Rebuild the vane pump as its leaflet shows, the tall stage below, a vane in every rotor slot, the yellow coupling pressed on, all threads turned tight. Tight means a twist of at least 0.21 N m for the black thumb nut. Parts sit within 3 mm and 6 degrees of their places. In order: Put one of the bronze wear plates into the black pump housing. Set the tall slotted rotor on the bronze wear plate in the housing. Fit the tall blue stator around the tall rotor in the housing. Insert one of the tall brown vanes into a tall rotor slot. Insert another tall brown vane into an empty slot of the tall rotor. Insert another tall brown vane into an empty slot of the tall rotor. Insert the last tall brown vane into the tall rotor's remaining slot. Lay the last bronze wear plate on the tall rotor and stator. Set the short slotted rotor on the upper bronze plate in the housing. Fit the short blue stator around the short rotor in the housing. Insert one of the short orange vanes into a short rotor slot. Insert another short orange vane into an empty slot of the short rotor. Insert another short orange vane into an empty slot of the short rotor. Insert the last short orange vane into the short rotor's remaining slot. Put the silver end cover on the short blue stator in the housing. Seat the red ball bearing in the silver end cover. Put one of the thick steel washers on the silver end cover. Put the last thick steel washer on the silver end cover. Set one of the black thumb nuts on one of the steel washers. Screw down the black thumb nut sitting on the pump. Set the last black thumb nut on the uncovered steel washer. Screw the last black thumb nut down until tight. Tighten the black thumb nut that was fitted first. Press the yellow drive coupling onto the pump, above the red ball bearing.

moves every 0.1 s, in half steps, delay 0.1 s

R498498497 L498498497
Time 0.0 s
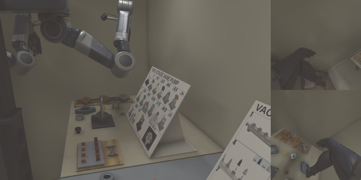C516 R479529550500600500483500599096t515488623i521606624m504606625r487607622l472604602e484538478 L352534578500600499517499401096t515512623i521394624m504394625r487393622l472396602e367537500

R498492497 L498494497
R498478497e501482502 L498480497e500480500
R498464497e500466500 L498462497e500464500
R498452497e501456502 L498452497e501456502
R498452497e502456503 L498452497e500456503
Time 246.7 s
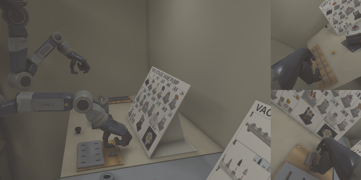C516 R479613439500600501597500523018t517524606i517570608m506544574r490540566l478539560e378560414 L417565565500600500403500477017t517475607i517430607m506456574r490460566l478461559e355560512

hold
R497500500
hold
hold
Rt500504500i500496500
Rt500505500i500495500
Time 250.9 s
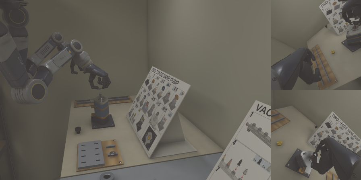C516 R453573514500600500597500522008t518530607i519562608m506545563r490543556l478541551e402554438 L417565565500600500403500477017t517475607i517430607m506456574r490460566l478461559e355560512

R492540516
R499532498
hold
hold
hold
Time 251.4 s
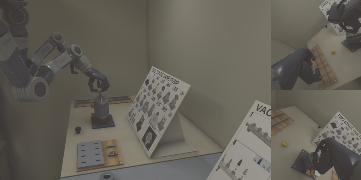C516 R451579518500600500597500522008t518530607i519562608m506545563r490543556l478541551e402553441 L417565565500600500403500477017t517475607i517430607m506456574r490460566l478461559e355560512

hold
R500502497
R502504496
hold
hold
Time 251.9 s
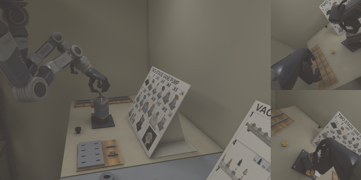C516 R452580518500600500597500523008t518530607i519562608m506545563r490543556l478541551e402553440 L417565565500600500403500477017t517475607i517430607m506456574r490460566l478461559e355560512

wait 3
R498500497
R498504497
R499508498
R499510498
R498508497
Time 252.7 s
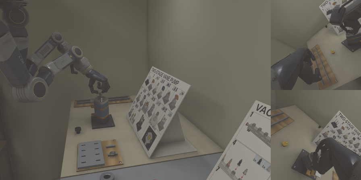C516 R452581518500600500597500522008t518530607i519562608m506545563r490543556l478541551e402553440 L417565565500600500403500477017t517475607i517430607m506456574r490460566l478461559e355560512

R498508497
R499508498
R499508498
R499506498
hold
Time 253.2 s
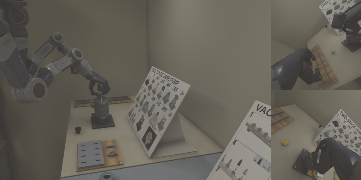C516 R452584518500600500597500523008t518530607i519562608m506545563r490543556l478541551e402553439 L417565565500600500403500477017t517475607i517430607m506456574r490460566l478461559e355560512

Rt500504498i501495498
Rt500500499i500499500
Rt500498500i500502500
Rt500496501i500503500
Rt500495501i500505500m500500501
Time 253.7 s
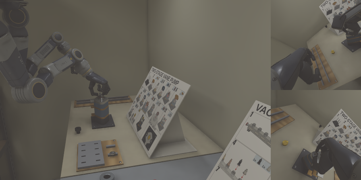C516 R452584518500600500597500523009t518529607i519562608m506545563r490543556l478541551e402553439 L417565565500600500403500477017t517475607i517430607m506456574r490460566l478461559e355560512

Rt500496500i499506500m500499505r500499502l501498503
Rt499498499m500500506r500498506l501498505
Ri499502499m500500506r500498504l500499504
Rm500500506r500498506l500500502
Rm500499505r500499505l500500502
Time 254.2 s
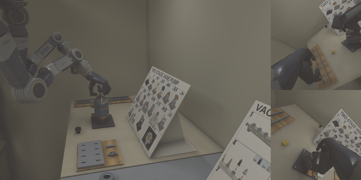C516 R452584518500600500597500523017t517525606i518569608m506544570r490541560l478540555e402553439 L417565565500600500403500477017t517475607i517430607m506456574r490460566l478461559e355560512

hold
Rr500500502
Rr500500501l500500502
R498478497r500500501
R498438497
R514436482500494500500l501500501
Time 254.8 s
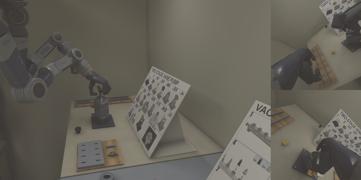C516 R452582518500600500597500522016t517525606i517569608m506543574r490540566l478539558e402553440 L417565565500600500403500477017t517475607i517430607m506456574r490460566l478461559e355560512

R541476451500486500500
R559514429500480500500
R568528421500476500500
R568532421500476500500i500501500
R566534422500476500500
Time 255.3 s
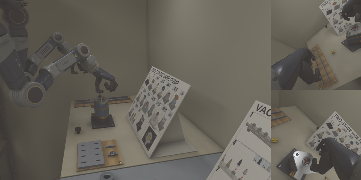C516 R464578505500600500593500536016t517525606i517569608m506543574r490540566l479539559e402555432 L417565565500600500403500477017t517475607i517430607m506456574r490460566l478461559e355560512

R559534419500476500500t500499500
R553534414502474499500
R544536409502474499500
R534538403499474498500
R522536400499472498500
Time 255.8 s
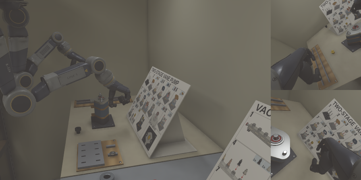C516 R480588482499600500582500558017t517524606i517570608m506543574r490540566l479539559e399558422 L417565565500600500403500477017t517475607i517430607m506456574r490460566l478461559e355560512

R509536400500472500500
R495536398500474500500
R485534398500474500500
R479534400500474500500
R476536400499474498500
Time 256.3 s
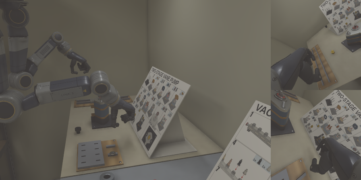C516 R482598454500600500565500576017t517524606i517570608m506543574r490540566l479539559e393559417 L417565565500600500403500477017t517475607i517430607m506456574r490460566l478461559e355560512

R475534401499476498500
R474534399500476500500
R479526423500480500500
R492510466
hold
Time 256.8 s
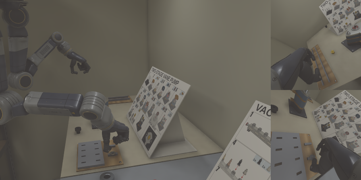C516 R476607428501600501546499589018t517524606i517570608m506543574r490540566l479539559e391559415 L417565565500600500403500477017t517475607i517430607m506456574r490460566l478461559e355560512

R498498501
hold
hold
hold
R498512501
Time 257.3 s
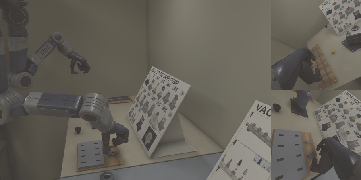C516 R476608427500600500546500589018t517524606i517570608m506543574r490540566l479539559e392559415 L417565565500600500403500477017t517475607i517430607m506456574r490460566l478461559e355560512

R498526504498500501500
R495526504
R497516500
R497508500
hold
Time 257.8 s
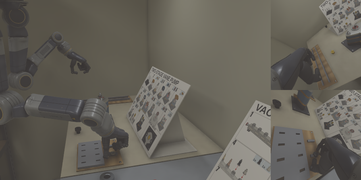C516 R475613428500600500545501589018t517524606i517570608m506543574r490540566l479539559e392559415 L417565565500600500403500477017t517475607i517430607m506456574r490460566l478461559e355560512

hold
Rt500504500i500496500
Rt500505500i500495500
Ri500495500
Ri500495500
Rt501502500i501495500
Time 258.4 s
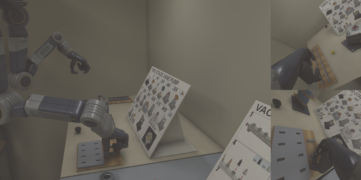C516 R475613428500600500546500589011t517528606i517565608m506543574r490540566l479539559e392559415 L417565565500600500403500477017t517475607i517430607m506456574r490460566l478461559e355560512

Ri501495500
Ri500499500
Rt500502498i501497498r500500499
Ri500497498m500500498r500500497l500500498
Rt500504499i501495498m500500497
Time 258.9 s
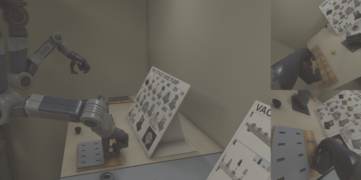C516 R475613428500600500546500589008t518530606i518562608m506543574r490540566l479539559e392559415 L417565565500600500403500477017t517475607i517430607m506456574r490460566l478461559e355560512

Rt500504499i501494498m500500497r500500497l500500497
Rm500500497r500501497
Rt500505498i501493497m500500497l500501498
R497498500i501492496m500500497r500501498l500501498
R497476500t500506497i501491496m500500497r500501498l500501498
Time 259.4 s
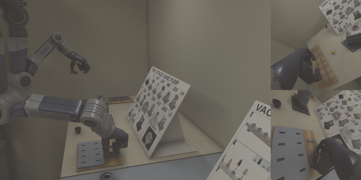C516 R475613428500600500546500589007t518530607i518562609m506543569r490541561l479540556e392559415 L417565565500600500403500477017t517475607i517430607m506456574r490460566l478461559e355560512

R498450507
R488446540500510500500t500508496i502490495m500501498r500501498l500501498
R477452575500520500500
R472456592500522500500t500509495i502489494m500501498r499501498l500501498
R473456593502524499500
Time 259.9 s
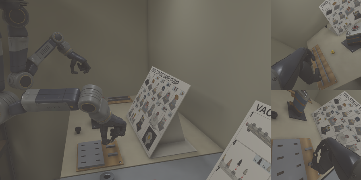C516 R472601439500600499554501584008t518530607i518561609m506544566r490542558l478542553e384560415 L417565565500600500403500477017t517475607i517430607m506456574r490460566l478461559e355560512

R473456593502524499500
R473456593500524500500m500500498r500501498
R473458593500524500500
R473458593503524500500
R473456593503524500500
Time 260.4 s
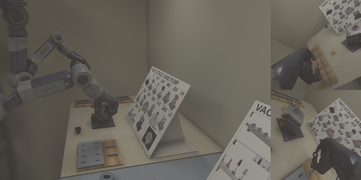C516 R466590463500600499570501571008t518530607i518561609m506545563r490543556l478542551e381560414 L417565565500600500403500477017t517475607i517430607m506456574r490460566l478461559e356560513

R473456593500524500500
R473456593500526500500
R474460588500524500500
R477482573500520500500
R484502552503514500500
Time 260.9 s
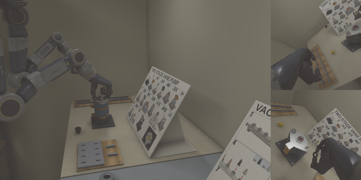C516 R459578489500600499585500553008t518530607i518561609m506545563r490543556l478542551e393559419 L417565565500600500403500477017t517475607i517430607m506456574r490460566l478461559e356560513

R489506526503508500500
hold
R499498498
hold
hold
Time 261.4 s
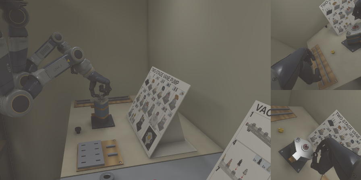C516 R457579496500600500588500547008t518530607i518561609m506545563r490543556l478542551e396558422 L417565565500600500403500477017t517475607i517430607m506456574r490460566l478461559e355560512

hold
R499502498
R502506499
hold
hold
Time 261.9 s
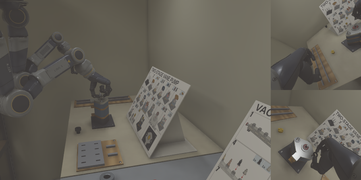C516 R457580497500600500588500547008t518530607i518561609m506545563r490543556l478542551e396558422 L417565565500600500403500477017t517475607i517430607m506456574r490460566l478461559e355560512

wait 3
R497500500
R497504500
R497508500
R498510497
R499498498
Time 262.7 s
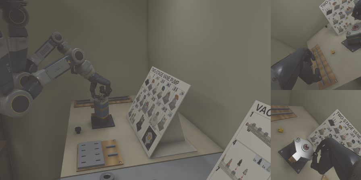C516 R457580497500600500588500547008t518530607i518561608m506545563r490543556l478542551e396558422 L417565565500600500403500477017t517475607i517430607m506456574r490460566l478461559e355560512

hold
hold
hold
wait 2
R499500498t499505497i501493496
R499506498t500501500i500499500
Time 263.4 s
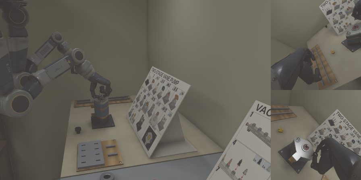C516 R457580497500600500588500547008t518530607i518561608m506545563r490543556l478542551e396558422 L417565565500600500403500477017t517475607i517430607m506456574r490460566l478461559e356560512

R499510498t500499500i500501500
R499498498t500497500i500503500
Rt500495500i499504500
Ri499507500m500499504r500498503l501498502
Rt499498499i499505499m500498507r500499503l500499503
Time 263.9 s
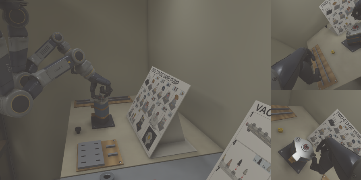C516 R457581497500600500588500547013t518526607i517565609m506545563r490543556l478542551e396559422 L417565565500600500403500477017t517475607i517430607m506456574r490460566l478461559e356560513

Ri500503499m500499509r500498506l501498505
Rl500499503
Rm500501504
R499502498r500500502l500500502
R499506498498500501500m500500502r500500502
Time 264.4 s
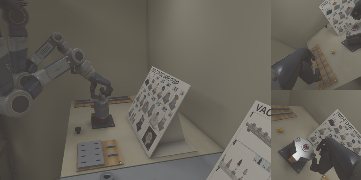C516 R457581497500600500588500547016t517525606i517569608m506544573r490541563l478540556e396559422 L417565565500600500403500477017t517475607i517430607m506456574r490460566l478461559e355560512

R498510497r500500502
R499510498r500500502l501500502
R499510498
R498508497
R498506497r500499501
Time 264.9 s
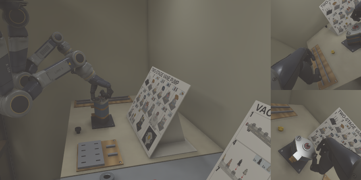C516 R457583497499600499588501547016t517525606i517569608m506543574r490541565l479539559e395559422 L417565565500600500403500477017t517475607i517430607m506456574r490460566l478461559e355560512

hold
hold
R499498498
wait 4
Lt501502503i499497505
Lt501510512i498487514
Lt500524517i498474517
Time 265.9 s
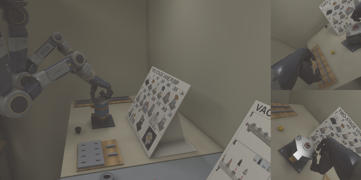C516 R457584496499600500588501547016t517525606i517569608m506543574r490540566l479539559e395559421 L417565565500600500403500477019t517477609i516428611m506456574r490460566l478461559e355560512

Lt499531512i500471510
Lt498526504i501483502
Lt498514499i501491498
hold
hold
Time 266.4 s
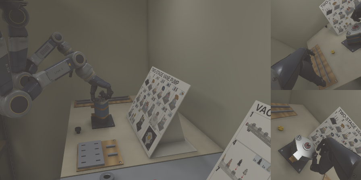C516 R457584497499600499588501547016t517525606i517569608m506543574r490540566l479539559e395559421 L417565565500600500403500477070t515511623i515396624m506456574r490460566l478461559e355560512

hold
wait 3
R499460498
R497426492
R495436464500504500500
R493462428500506500500
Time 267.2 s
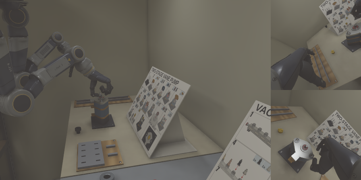C516 R457576496500600500588500547016t517525606i517569608m506543574r490540566l479539559e397558423 L417565565500600500403500477071t515512623i515394623m506456574r490460566l478461559e355560512

R491480406500508500500
R490488397500510500500
R491490396500510500500
R492490398500510500500
R491490399497510500500
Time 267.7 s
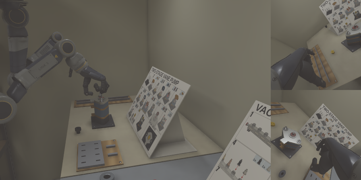C516 R455569471500600500592500540016t517525606i517569608m506543574r490540566l479539559e384560414 L417565565500600500403500477071t515512623i515394623m506456574r490460566l478461559e356560512

R491490399497510500500
R491490399500510500500
R491490399500510500500
R491490399498510501500
R491490399498510501500
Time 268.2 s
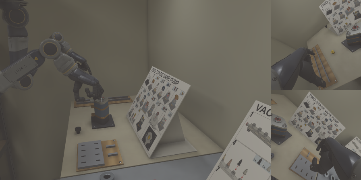C516 R453567443500600500595500531016t517525606i517569608m506543574r490540566l479539559e369559411 L417565565500600500403500477071t515512623i515394623m506456574r490460566l478461559e356560513

R492490398500510500500
R491492406500508500500
R492494443
R497498482
R499500498500502500500
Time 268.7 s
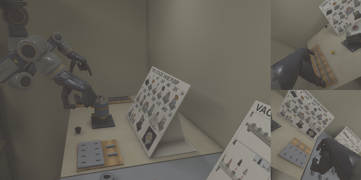C516 R451564419500600500597500523016t517525606i517569608m506543574r490540566l479539559e364558415 L417565565500600500403500477071t515512623i515394623m506456574r490460566l478461559e356560513

hold
hold
hold
hold
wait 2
B506502500
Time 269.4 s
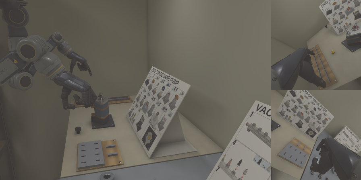C516 R451565419500600500597500523016t517525606i517569608m506543574r490540566l479539559e364558415 L417565565500600500403500477071t515512623i515394623m506456574r490460566l478461559e356560513

B516506500
B527510500
R509502506498500501500 B536514500
R510502507 B544517500
B550519500
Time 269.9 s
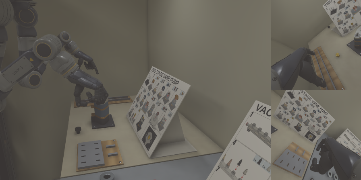C516 R465565428500600500597500523016t517525606i517569608m506543574r490540566l479539559e379558424 L431564574501600500403501477071t515512623i515394623m506456574r490460566l478461559e370560522

B554520500
B555521500
B554520500
B550519500
R496498498 B545517500
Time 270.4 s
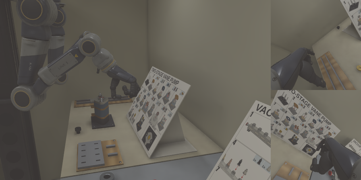C516 R490565445500600500597500523016t517525606i517569608m506543574r490540566l479539559e401558439 L456565590500600500403500477071t515512623i515394623m506456574r490460566l478461559e392560536

B537514500
B528510500
B517507500
B507503500
hold
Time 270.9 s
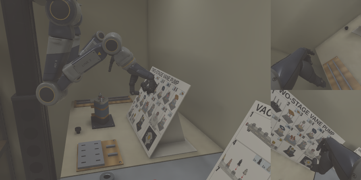C516 R505565454500600500597500523016t517525606i517569608m506543574r490540566l479539559e417558450 L470565600500600500403500477071t515512623i515394623m506456574r490460566l478461559e408560547

hold
hold
hold
hold
hold
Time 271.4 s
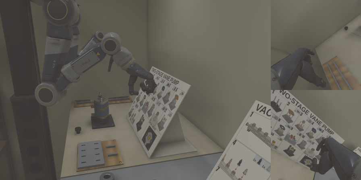C516 R504564454500600500597500523016t517525606i517569608m506543574r490540566l479539559e417558450 L470565600500600500403500477071t515512623i515394623m506456574r490460566l478461559e408560547

hold
hold
hold
hold
R500500500 L500500500
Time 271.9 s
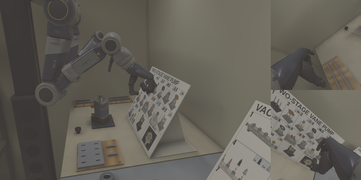C516 R504564454500600500597500523016t517525606i517569608m506543574r490540566l479539559e417558450 L470565600500600500403500477071t515512623i515394623m506456574r490460566l478461559e408560547

hold
hold
hold
hold
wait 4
L529514473502520499500t500497501i500503501
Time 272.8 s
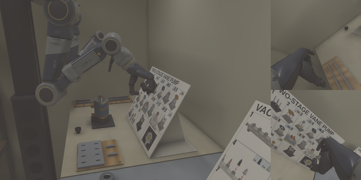C516 R504565454500600500597500523016t517525606i517569608m506543574r490540566l479539559e417558450 L470565600500600500403500477071t515512623i515394623m506456574r490460566l478461559e408560547

L560530447505538496500t500494502i500507502
L570536437505544496500t500494501
L570536437505544496500t500493501i500507501
L570534437506544495500
L569534439506544495500t500496500i500505500
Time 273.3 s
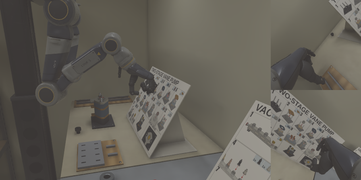C516 R504565454500600500597500523016t517525606i517569608m506543574r490540566l479539559e417558450 L489574584504600504402503518058t515503625i516404625m506456574r490460566l478461559e408560549

L569534439505544496500t500497500i500504500
L568534438505546496500t500497500i500505500
L568534438505546496500t500497500i500505500
L569534439504544495500t500493500i500505500
L569534439505544494500t500491500i500505500
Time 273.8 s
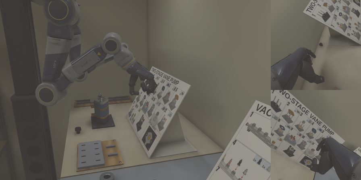C516 R504565454500600500597500523016t517525606i517569608m506543574r490540566l479539559e417558450 L507583568508600506416503555050t515499625i516411625m506456574r490460566l478461559e417560553

L569534439506544495500t500494500i500505500
L569534439505544496500i499505500
L569534439504544495500t500494500i499505500
L569534439504544495500t500492500i500505500
L569534442505544496500t500491500i500505500
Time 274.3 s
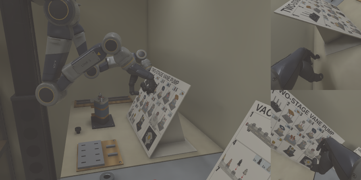C516 R504565454500600500597500523016t517525606i517569608m506543574r490540566l479539559e417558450 L528594551513599506447502585036t515489625i515419625m506456574r490460566l478461559e434557558

L569534442505544496500t500492500i500505500
L566532445504540495500t500498500i500505500
L539518465502524496500t500497500i500504500
L510502490500508497500t500497499i500505499
Lt500498500i500502500
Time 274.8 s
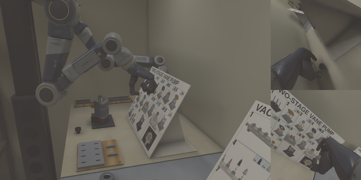C516 R505565454500600500597500523016t517525606i517569608m506543574r490540566l479539559e417558450 L543601538517598504477500597024t515481625i515426625m506456574r490460566l478461559e456546559

hold
Lt500501500
hold
L500500500
hold
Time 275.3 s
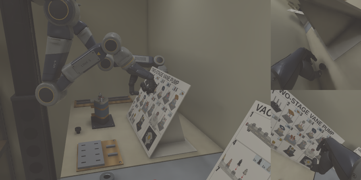C516 R504565454500600500597500523016t517525606i517569608m506543574r490540566l479539559e417558450 L543601538518598504477500597023t515480624i515427626m506456574r490460566l478461559e456546559

L497502500
L496516501
L497532502
L500532503
L498526501
